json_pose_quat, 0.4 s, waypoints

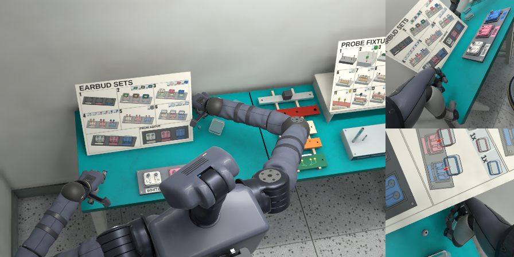R 614 -274 16, 6 -20 -98, 95 30 0, 0, tips 17 35 106, 19 55 108, 7 43 69, -10 41 62, -21 40 56. L 400 215 78, 0 0 -100, -74 67 0, 32, tips 16 -14 108, 16 -79 109, 6 -43 74, -10 -40 66, -21 -39 60. Base. Camera -299 273 1659, 44 -26 -86, -39 -92 7
{"right": {"position": [0.614, -0.274, 0.016], "rotation": [0.085, 0.588, 0.802, -0.064], "gripper": 0.000, "thumb": [0.017, 0.035, 0.106], "index": [0.019, 0.055, 0.108], "middle": [0.007, 0.043, 0.069], "ring": [-0.010, 0.041, 0.062], "little": [-0.021, 0.040, 0.056]}, "left": {"position": [0.400, 0.215, 0.078], "rotation": [0.001, 0.404, -0.915, 0.002], "gripper": 0.032, "thumb": [0.016, -0.014, 0.108], "index": [0.016, -0.079, 0.109], "middle": [0.006, -0.043, 0.074], "ring": [-0.010, -0.040, 0.066], "little": [-0.021, -0.039, 0.060]}, "base": [0.000, 0.000, 0.000]}

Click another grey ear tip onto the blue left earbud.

{"right": {"position": [0.609, -0.272, 0.001], "rotation": [0.084, 0.587, 0.802, -0.064], "thumb": [0.018, 0.036, 0.106], "index": [0.019, 0.053, 0.107]}, "left": {"position": [0.400, 0.215, 0.077], "little": [-0.021, -0.039, 0.059]}}
